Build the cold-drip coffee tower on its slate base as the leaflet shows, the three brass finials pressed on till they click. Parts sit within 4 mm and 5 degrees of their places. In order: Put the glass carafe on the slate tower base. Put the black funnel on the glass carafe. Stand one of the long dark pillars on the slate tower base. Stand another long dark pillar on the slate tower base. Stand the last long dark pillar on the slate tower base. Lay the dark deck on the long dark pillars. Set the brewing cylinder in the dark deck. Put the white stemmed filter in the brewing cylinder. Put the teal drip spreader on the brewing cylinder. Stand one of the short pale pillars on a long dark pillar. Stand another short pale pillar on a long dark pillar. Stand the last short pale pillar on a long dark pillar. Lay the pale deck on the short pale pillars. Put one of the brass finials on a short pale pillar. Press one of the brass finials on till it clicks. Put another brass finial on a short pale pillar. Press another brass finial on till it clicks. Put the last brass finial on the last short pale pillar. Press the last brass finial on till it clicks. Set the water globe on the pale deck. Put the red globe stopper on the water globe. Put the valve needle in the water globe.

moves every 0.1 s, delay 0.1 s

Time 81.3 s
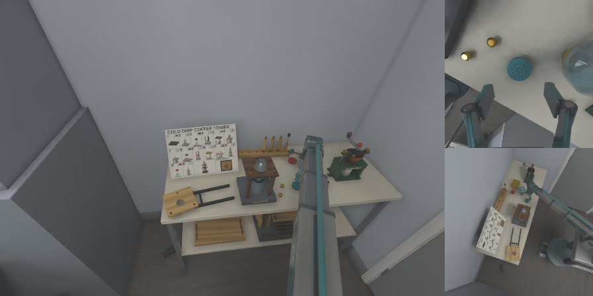C539 R609704441500600500569500572078e601644418

R500534500
R500518500
hold
hold
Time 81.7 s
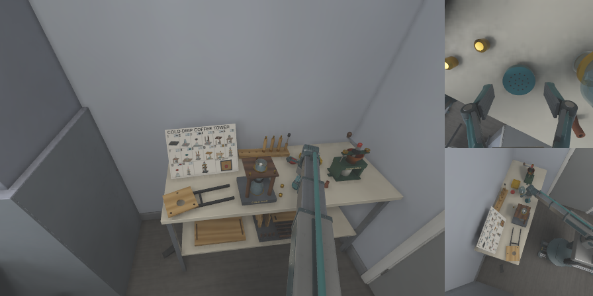C539 R610718441500600500569500572078e601657418

hold
R499507500
R499514501
R499517501
R500515501
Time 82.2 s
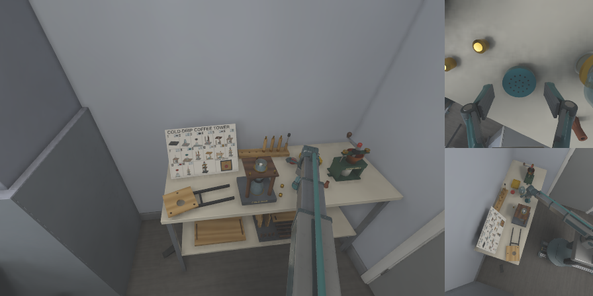C539 R609720441500600500569500572078e601659418

R500509500
R500504500
hold
R500500500500500500469
